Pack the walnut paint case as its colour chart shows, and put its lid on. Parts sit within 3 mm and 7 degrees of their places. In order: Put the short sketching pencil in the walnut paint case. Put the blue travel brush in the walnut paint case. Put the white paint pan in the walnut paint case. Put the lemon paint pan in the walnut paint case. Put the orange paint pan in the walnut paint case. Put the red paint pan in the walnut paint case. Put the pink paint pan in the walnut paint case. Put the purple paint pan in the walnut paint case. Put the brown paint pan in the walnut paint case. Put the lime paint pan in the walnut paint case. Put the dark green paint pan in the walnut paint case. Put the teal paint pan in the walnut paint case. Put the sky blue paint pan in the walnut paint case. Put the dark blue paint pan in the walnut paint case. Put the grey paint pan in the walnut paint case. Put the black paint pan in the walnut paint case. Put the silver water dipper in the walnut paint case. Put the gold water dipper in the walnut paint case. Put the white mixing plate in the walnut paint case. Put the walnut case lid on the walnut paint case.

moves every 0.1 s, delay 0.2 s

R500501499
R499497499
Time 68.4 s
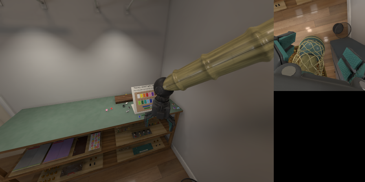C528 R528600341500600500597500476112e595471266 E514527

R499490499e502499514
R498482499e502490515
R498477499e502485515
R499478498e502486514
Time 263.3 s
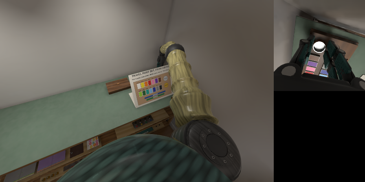C548 R572668507500600500540500409035e559569395 E467548

R498475478e500444492
R501473469e493438489
R503474462e484439488
R506472457e485441485
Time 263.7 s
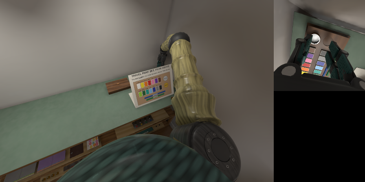C548 R571660498500600500540500409046e558546391 E467548

R511467454e496442480
R517463452e508445476
R522463452
R525466455499500500500
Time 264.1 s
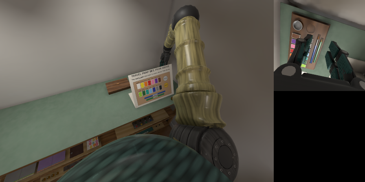C548 R577647479500600501540501408046e556519382 E467548

R527471457499501500500
R528474454498505500500e506460473
R527477449498514500500e499463474
R523482446499522499500e495468476
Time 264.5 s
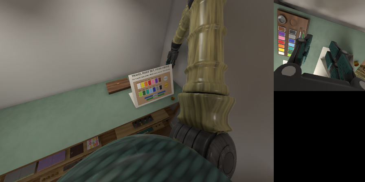C548 R588634460499600501537501407046e562500369 E467548

R521491444499528499500
R518501444499532499500
R515511444499534500500
R510520446499536500500
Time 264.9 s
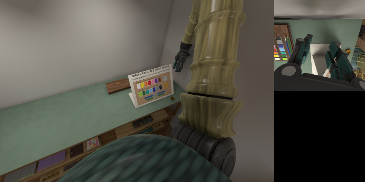C548 R598630436500600501499501400046e560487360 E467548

R505527447498537500500
R496530449498536500500
R487532452499535499500
R482536454499534499500
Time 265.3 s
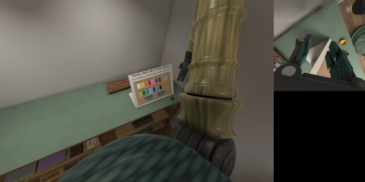C548 R600641414499600500448500415046e556485359 E467548

R479538458500532500500
R478539464500528500500
R479537470499521500500
R482530478499513500500
